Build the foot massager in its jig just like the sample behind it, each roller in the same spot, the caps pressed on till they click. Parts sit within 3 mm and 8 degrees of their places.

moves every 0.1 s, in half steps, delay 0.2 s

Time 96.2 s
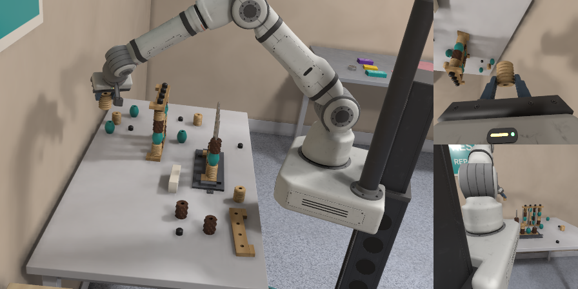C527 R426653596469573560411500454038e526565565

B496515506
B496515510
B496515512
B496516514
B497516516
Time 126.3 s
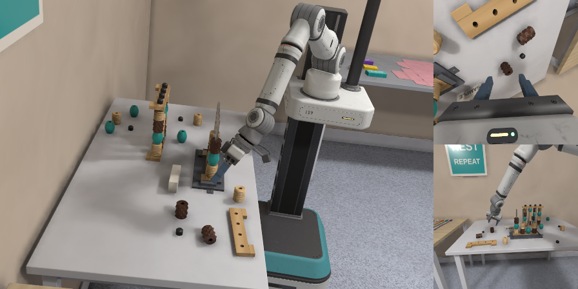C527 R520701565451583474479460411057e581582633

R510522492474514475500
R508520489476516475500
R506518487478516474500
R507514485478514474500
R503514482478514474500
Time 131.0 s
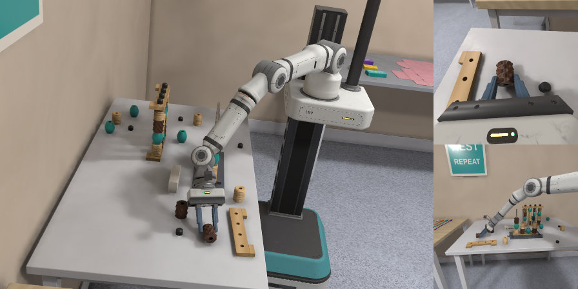C527 R519727535516567428402500478035e559632634

R495412540506492521500
R492426559509488530500
R491440565510486534500
R492452568512486535500
R492458568512488537500
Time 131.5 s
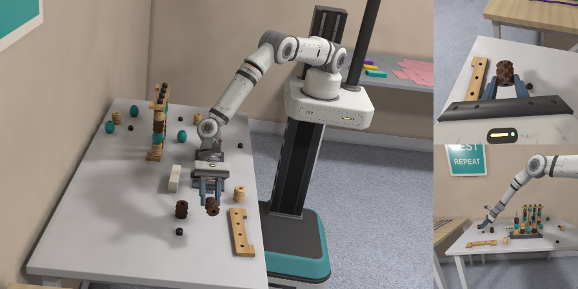C527 R518708541511571430404490475035e560605637

R492456570512488537500
R490456569514486535500
R490456569514486535500
R488458567514488535500
R489456565514488535500
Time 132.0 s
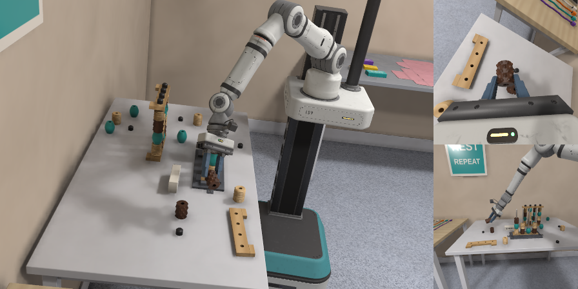C527 R515694560493579439417461460035e565582645

R489456565516486533500
R489456565516486533500
R487454565516486533500
R487454565519486532500
R487454565521486530500
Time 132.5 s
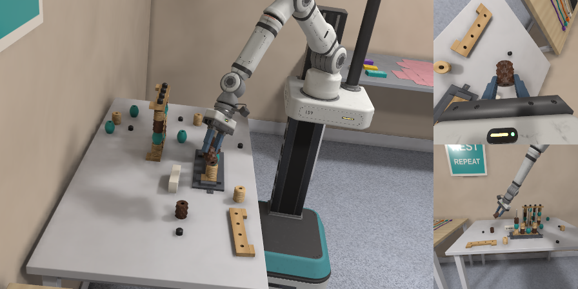C527 R512682578474581448438445445035e571566654

R490458555520488526500
R495468542515492521500
R497478530510494514500
R497482526510494512500
R497482530510494512500
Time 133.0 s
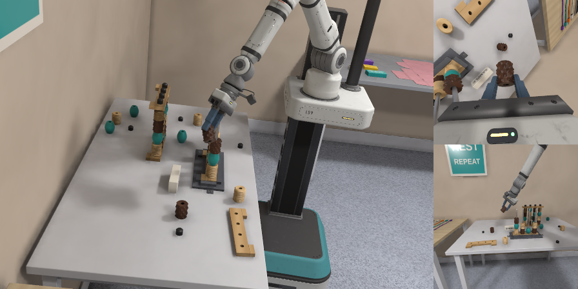C527 R509671593459580457459442430035e578555662

R497472542516494515500
R498462559523490520500
R504458572529488521500
R509462577533488520500
R512468579533488518500
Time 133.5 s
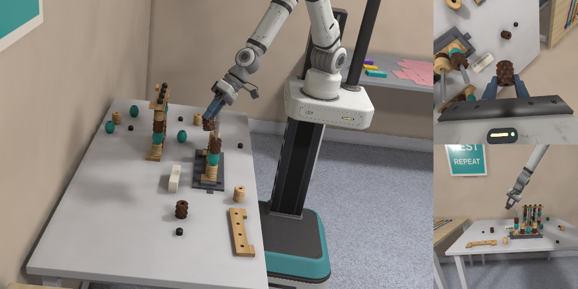C527 R508664602450579464473446420035e583549668

R516472580533488518500
R520472581536488516500
R525474579536488514500
R525480578536490513500
R523486575534490512500
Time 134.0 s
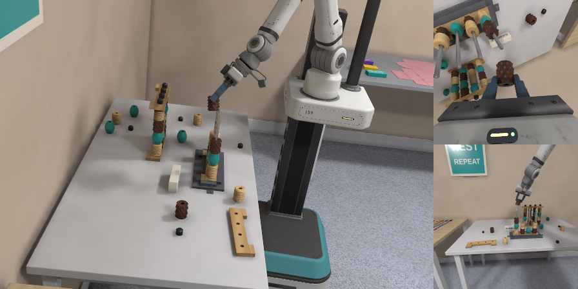C527 R512655623440578481490469405035e593540678

R519502562531492509500
R514520549525496508500
R507532530515498505500
R502534513
R502524502502500500500
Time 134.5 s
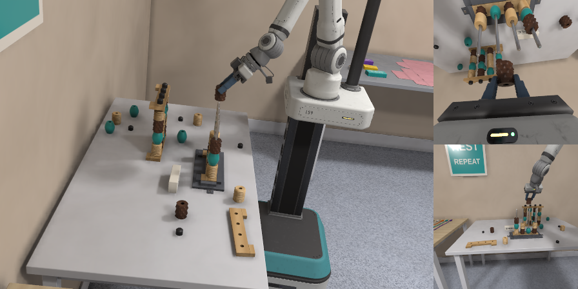C527 R518654641433575498499497400035e598537682

hold
hold
hold
R498508502
R498516502
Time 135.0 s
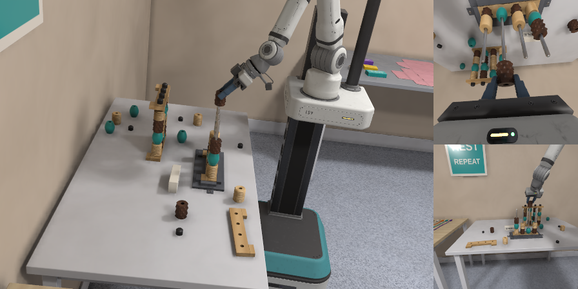C527 R518659642433574500500500400035e596539680

R500522500
R500522500
R502534500
R500550500
R500572500
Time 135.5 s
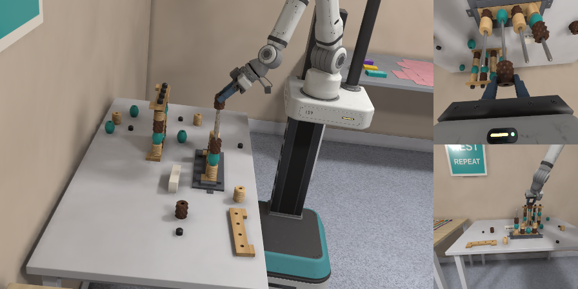C527 R518663642433574500500500400035e593541677

R500590500
R500598500
R500594500
R500580500
R500566500
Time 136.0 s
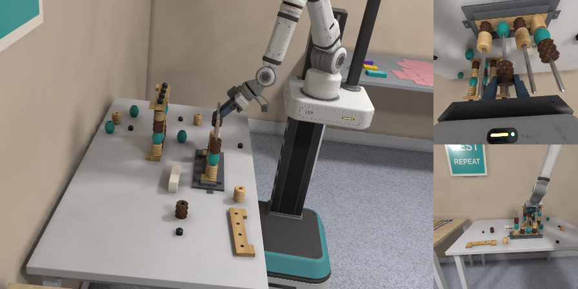C527 R518683642433574500500500400035e581552665

R500548500
R502532500
R502514500
hold
R500500502
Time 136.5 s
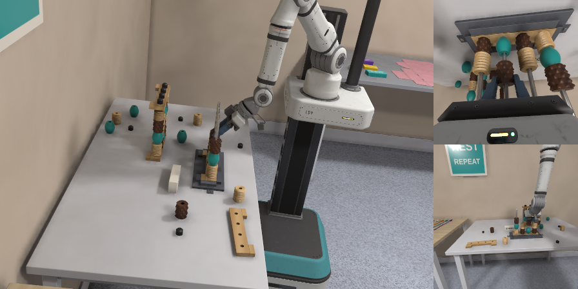C527 R518699642433574500500500400035e571564656

hold
R500500500500500500522
hold
hold
hold
hold
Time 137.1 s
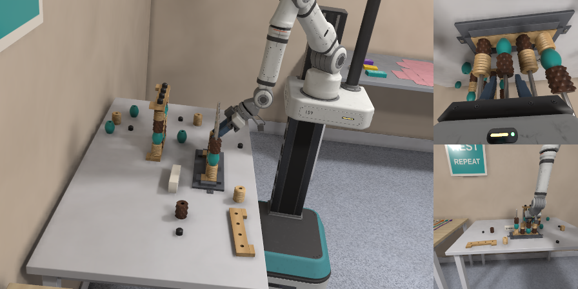C527 R518699642433574500500500400045e571565656

hold
R502498500
R516492501
R534484502
R547478510
R548480525
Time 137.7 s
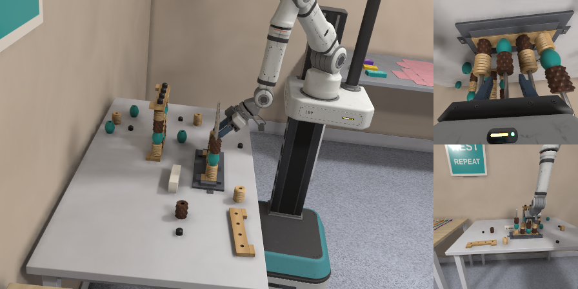C527 R518699642433574500500500400057e572564655

R535490555500502498500
R520500585502504498500
R500508604502506498500
R485512607503506496500
R460516599502506498500
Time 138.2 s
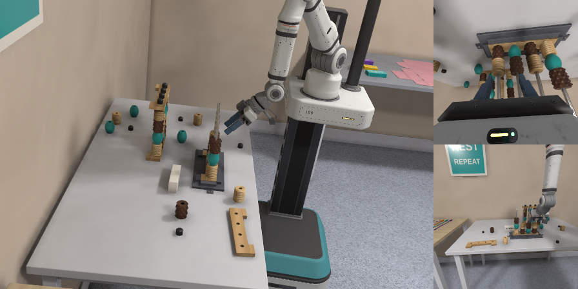C527 R529695650433575501499500400057e575559659

R436520586502506500500
R415526568500506502500
R404528550
R400530539500504502500
R403530534500504502500
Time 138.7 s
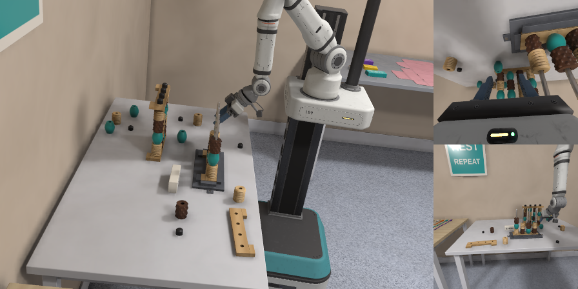C527 R517700677434575505493501400057e558563675

R414526529498504502500
R429520524
R449514515500502502500
R464510510500502502500
R483506505
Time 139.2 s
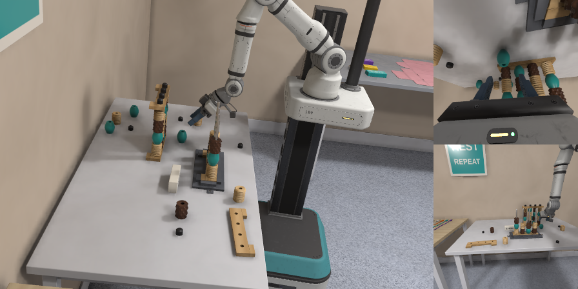C527 R493707686434575506491500400057e547572686

hold
hold
hold
R498514498
R496530499
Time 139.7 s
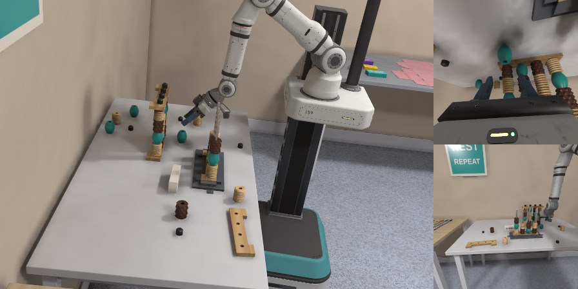C527 R488709688433574507490500401057e545574688

R496550499
R494560501
R494562501
R494554499
R498542500
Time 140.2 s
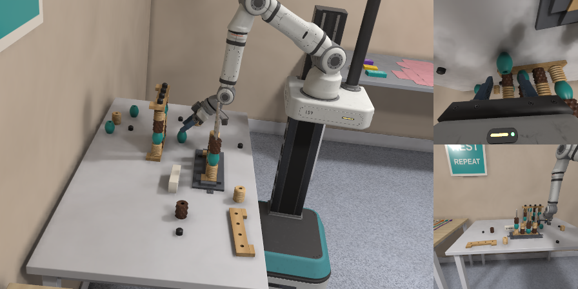C527 R487718687433574507490500401057e540583687

R498528500
R500514500
hold
hold
R500500500500500500460
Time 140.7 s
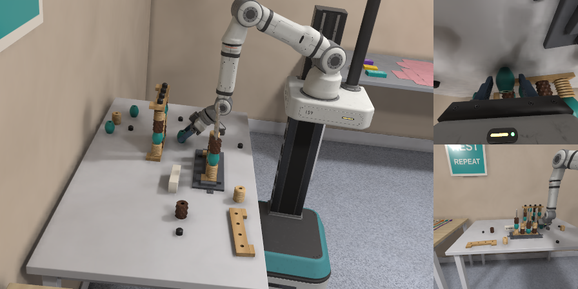C527 R486728687433574507490500401057e535592686

R500500500500500500460
R500500500500500500460
hold
R500498500500500500460
R500498500500500500490
R500496500500500500490
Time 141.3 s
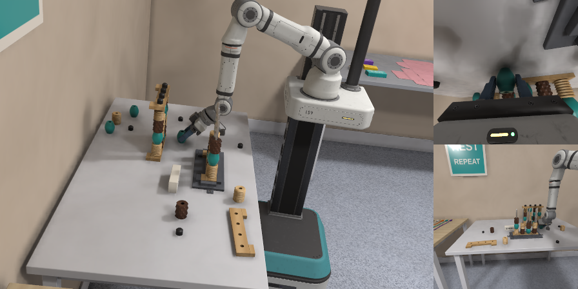C527 R486728687433574507490500401041e535592686

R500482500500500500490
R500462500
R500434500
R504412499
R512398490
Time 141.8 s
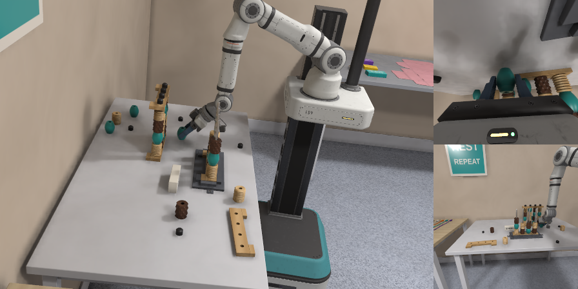C527 R486723687433574507490500401041e537588686

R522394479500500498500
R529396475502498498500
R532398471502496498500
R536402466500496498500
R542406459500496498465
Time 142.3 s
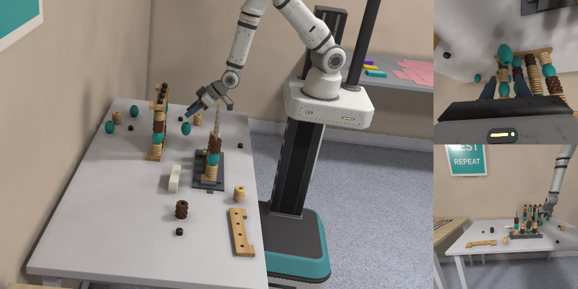C527 R491696683434574507491501400040e552565687

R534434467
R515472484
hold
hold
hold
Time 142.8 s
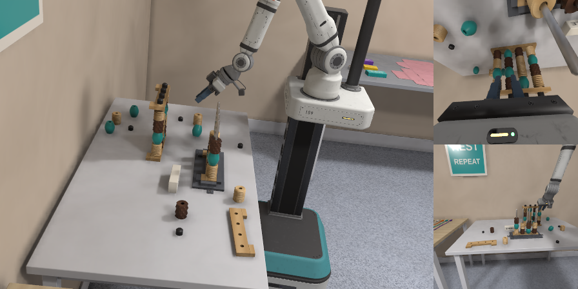C527 R499679676434575506493501400017e570549686

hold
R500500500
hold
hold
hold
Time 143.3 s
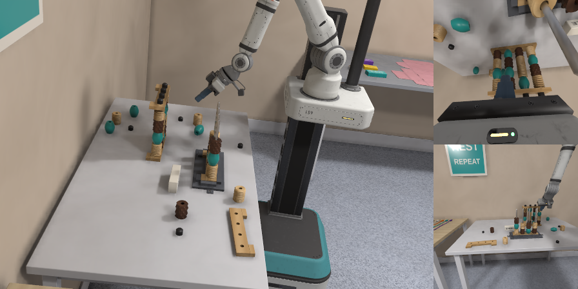C527 R498680676434575506493501400000e570549686

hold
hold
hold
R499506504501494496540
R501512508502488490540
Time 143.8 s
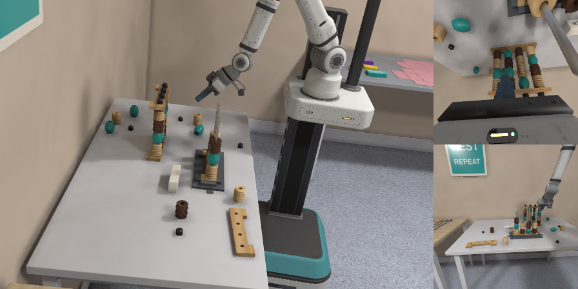C527 R499679676434575506493501400000e570549686

R502520514501482484540
R505526517502478480540
R506530521504474476539
R506532523506472475500
R504530523506472475500
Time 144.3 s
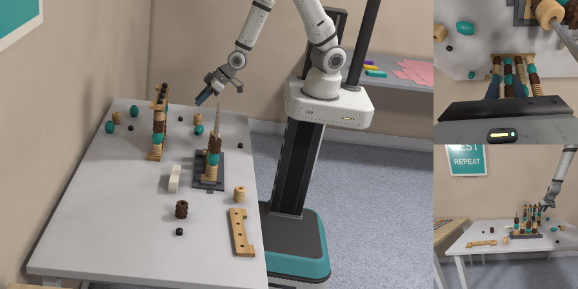C527 R499684679444583498507503400032e568550690

R504526521507474473500
R505524519509474473500
R505524519511476473500
R504524521513476474500
R506524521515476472500
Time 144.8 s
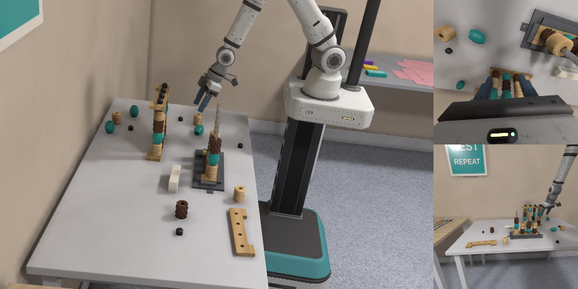C527 R500692685466594493533505406057e562553696

R506522521517476475500
R506522521517478475500
R506522521519478475500
R504522521520478477500
R504522521522478478500
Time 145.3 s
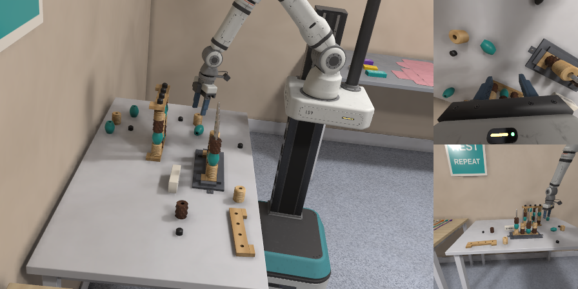C527 R502698691490599502553507416057e556559697

R504522521522478478500
R506522521524478478500
R506520521524478480500
R504518521524478480500
R502518521524478480500
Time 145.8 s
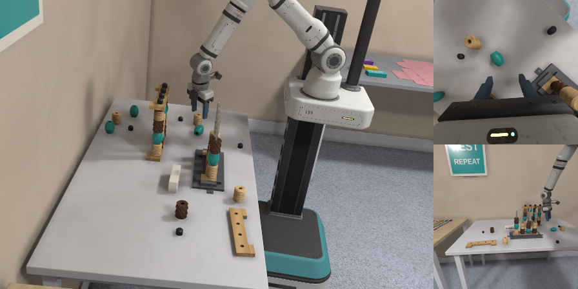C527 R503704696508597523571510430057e548567694

R502520521524478480500
R504520521524480480500
R504518523526480480500
R502518523526478480500
R500516520524478480500
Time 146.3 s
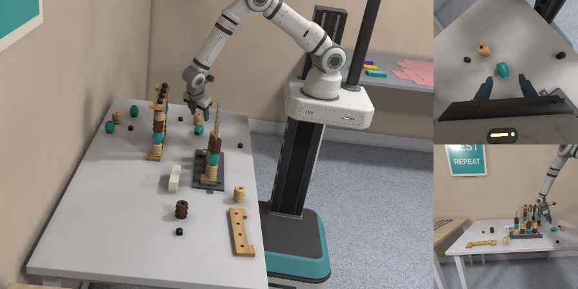C527 R504709702519587545585509448057e542578688

R500516520524480482500
R501514518521482483500
R500512514517484487500
R498508510512488490500
R501506508509492494500
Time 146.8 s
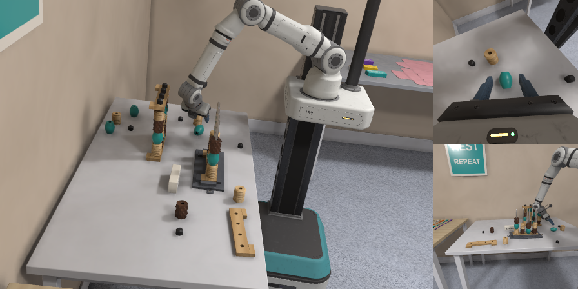C527 R504713707522572566594503465057e537590683

hold
R500500500502498498500
hold
hold
R501516508
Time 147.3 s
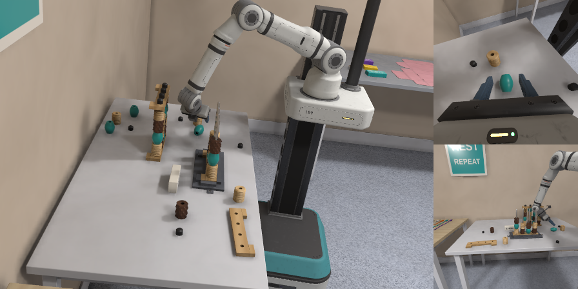C527 R504714709522567571595501470057e536594681

R502536514
R502556514
R502562511
R503554507
R499538504
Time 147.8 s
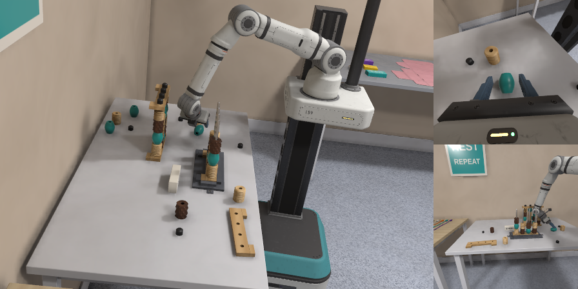C527 R505722711522567571595500470057e534599681

R500520502
R500506500
hold
hold
R500500500506500499500
R500498500513500498500
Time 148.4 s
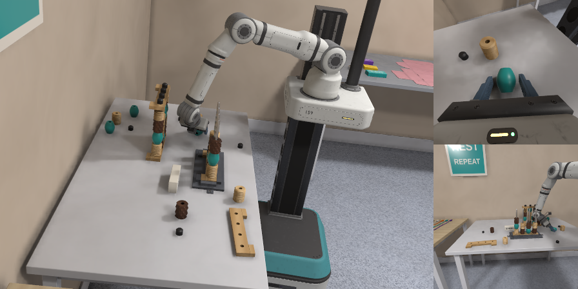C527 R505729712522567571595500470057e531607681

R500498498517500495500
R500498498519500493500
R502500500517500495500
R500498500511500498500
R500498500506500499500
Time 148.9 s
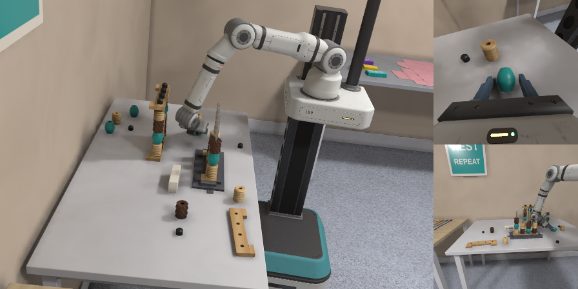C527 R505729711524558578595501470057e531612679

hold
hold
hold
R500500500500500500460
R500500500500500500460
R500500500500500500460
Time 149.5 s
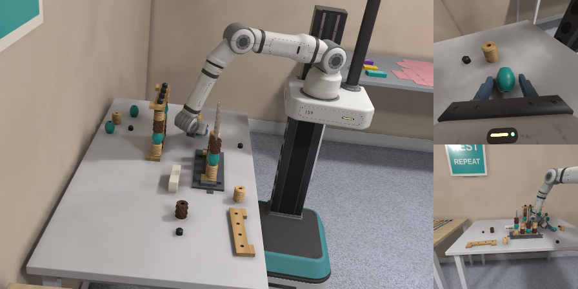C527 R505729711525553581595501470057e531615677

R500500500500500500460
R500500500500500500460
hold
R500490500
R500470500
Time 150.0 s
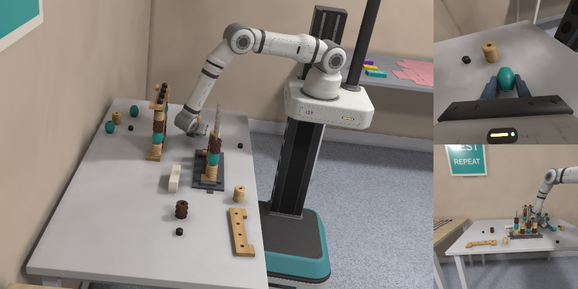C527 R505729711525553581595501470039e531615677

R502448500498500500500
R502430498498502500500
R506432491493504503500
R512452480484506509500
R518472469476508512500
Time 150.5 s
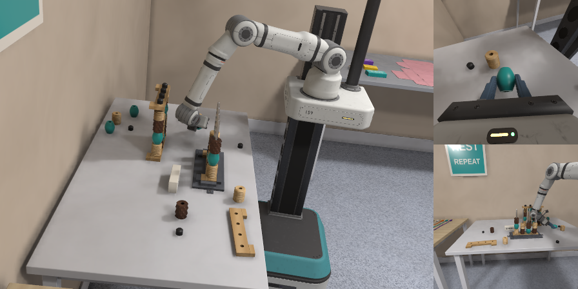C527 R505722711524554581596501470039e533606678

R521482461471510515500
R522484457467510516500
R520478457466512518500
R520472457466512518500
R517466458466512518500
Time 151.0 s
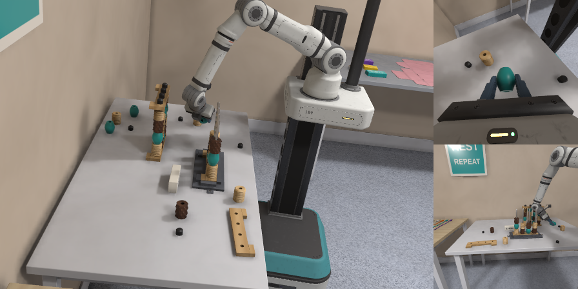C527 R509711703522573565593505463039e539587679

R518460456468512519500
R518456454468512519500
R519456452468512519500
R517456450468514519500
R518456446468514521500
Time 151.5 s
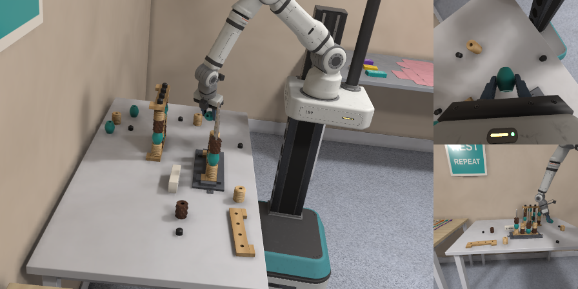C527 R514702691513591539587508452039e551568683

R516458444470514521500
R514458446470514521500
R509460451472516521500
R503460460472518521500
R497460471474518522500
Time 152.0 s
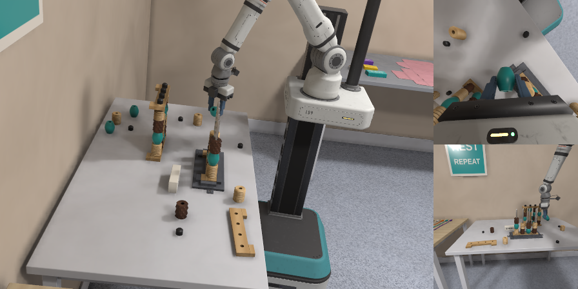C527 R519691677498599511579508439039e565553687

R492460486477518524500
R486462500479520527500
R483462507481522527500
R479462515485524528500
R479462513487526526500
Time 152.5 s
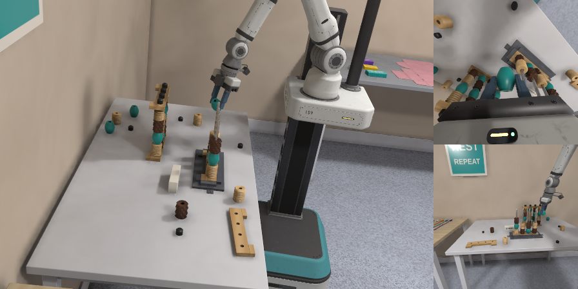C527 R518681671479597492567509426039e577544692

R480460509487526526500
R482460499490528525500
R488460488490530523500
R494460475488530520500
R501460462487532518500
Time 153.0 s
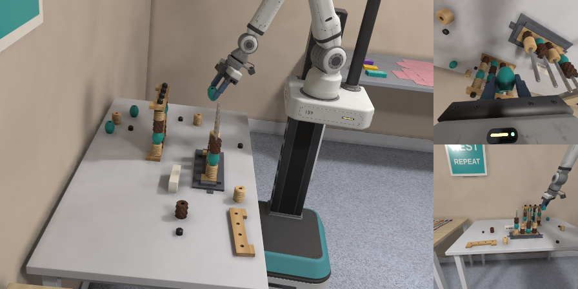C527 R512670673451586488543512411039e586539695

R508460453487532516500
R520464447487532514500
R527476448486530510500
R530494457489526506500
R522510469491518505500
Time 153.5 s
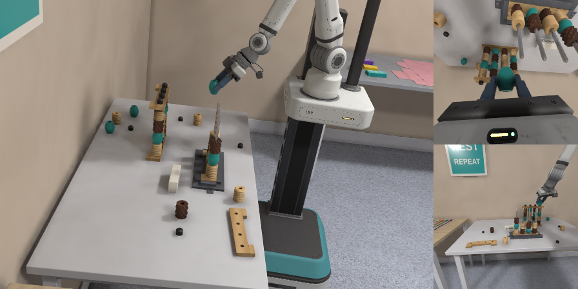C527 R513660663435576495514506401039e594536691

R511522484496510501500
R503522494
R500512500
hold
hold
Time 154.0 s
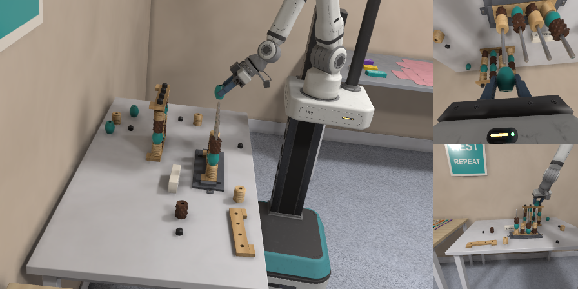C527 R518662656433574500500500400039e594538685

hold
hold
R500500500502500502500
R502502500
R502502500504500503500
R502502502504500503500
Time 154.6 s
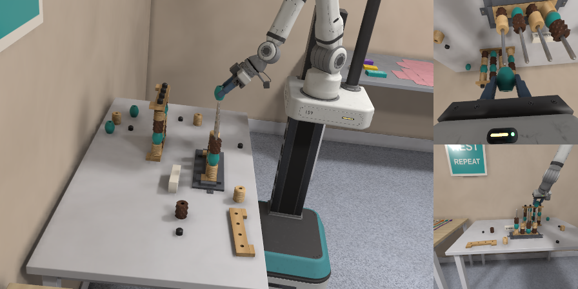C527 R518662656432574500500500400039e594538684

R502502500504500503500
hold
R502502500504500503500
hold
R500506500
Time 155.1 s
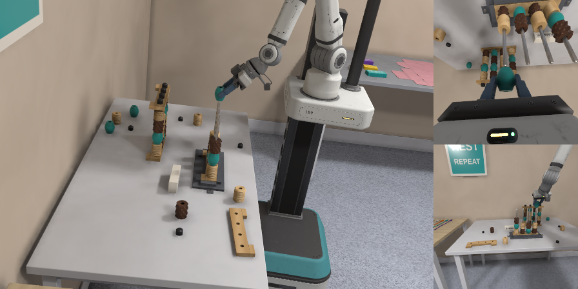C527 R519663656431572502500503400039e593539683

R500508500
R500510500
R500510500
R500510500
R500510500
